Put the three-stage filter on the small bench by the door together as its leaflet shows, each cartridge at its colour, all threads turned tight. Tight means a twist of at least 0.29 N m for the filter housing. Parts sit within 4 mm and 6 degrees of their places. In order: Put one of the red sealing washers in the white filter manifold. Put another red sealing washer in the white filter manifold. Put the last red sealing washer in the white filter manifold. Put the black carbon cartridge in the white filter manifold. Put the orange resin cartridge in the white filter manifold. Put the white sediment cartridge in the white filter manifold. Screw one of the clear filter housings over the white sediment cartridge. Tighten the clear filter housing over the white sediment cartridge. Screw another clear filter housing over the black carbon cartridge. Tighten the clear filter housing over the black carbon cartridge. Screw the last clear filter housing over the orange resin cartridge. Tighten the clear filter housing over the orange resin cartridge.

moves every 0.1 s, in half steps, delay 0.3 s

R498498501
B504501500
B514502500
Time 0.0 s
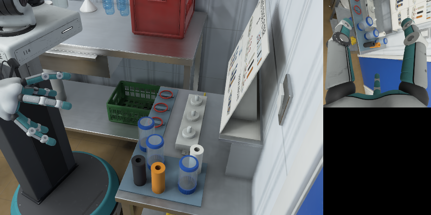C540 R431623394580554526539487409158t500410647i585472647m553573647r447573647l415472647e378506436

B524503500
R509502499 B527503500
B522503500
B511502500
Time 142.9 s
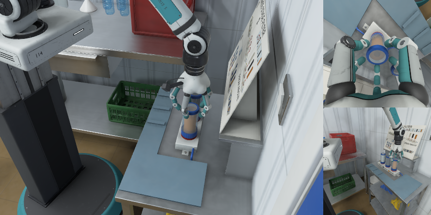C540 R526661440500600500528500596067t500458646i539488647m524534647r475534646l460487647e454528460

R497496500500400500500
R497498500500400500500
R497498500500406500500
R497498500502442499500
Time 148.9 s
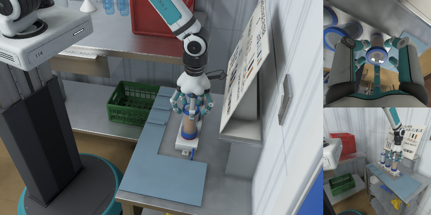C540 R526662440500600500450500414067t500459646i539487647m525534646r475534647l461487646e454529459

R496498498500398500500
R496498498500398500500
R497498500500400500500
R497498500500400500500
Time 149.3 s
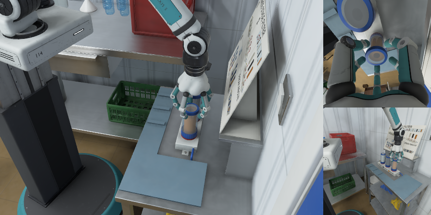C540 R526662440500600500525500403067t500459646i539487647m524534646r476534647l461487646e454529459

R497498500500400500500
R497498500500400500500
R497498500500400500500
R497498500500398500500
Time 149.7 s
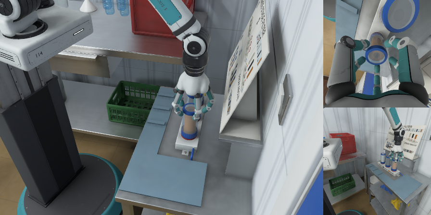C540 R526662440500600500585500448067t500459646i539487647m524534646r476534647l461487646e454529459

R497498500500398500500
R497498500500400500500
R497496500500400500500
R497496500499400498500
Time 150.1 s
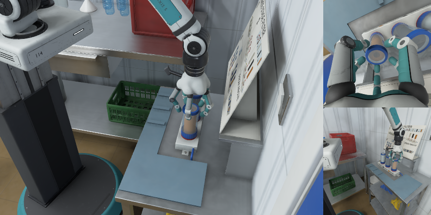C540 R526662440500600500597500523067t500459646i539487647m524534646r476534647l461487646e454529459

R497498500499400498500
R497498500500398500500
R497498500500398500500
R496498498500400500500
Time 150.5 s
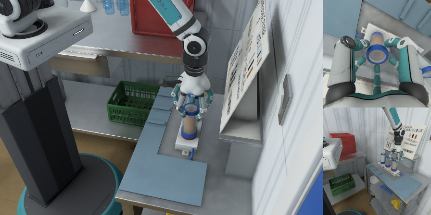C540 R526662440500600500562500578067t500459646i539487647m524534646r476534647l461487646e454528459

R496498498500400500500
R497498500500400500500
R497498500499400498500
R497498500499400498500
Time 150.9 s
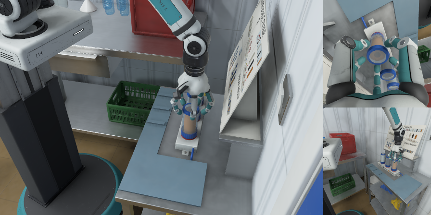C540 R526662439500600500480500598067t500459646i539487647m524534646r476534647l461487646e454529459

R497498500500406500500
R497498500500442500500
R497498500500480500500
hold
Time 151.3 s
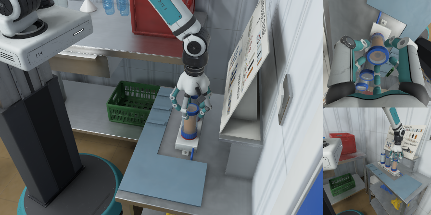C540 R526662440500600500418500558067t500459646i539487647m524534646r476534647l461487646e454529459

hold
R497498500500504500500t500501500i498501500m500499500r501498500l501501500
R497498500500506500500t500504500i495502500m498496500r503495500l505502500
R497498500500510500500t500508500i492503500m495493500r505493500l508503500
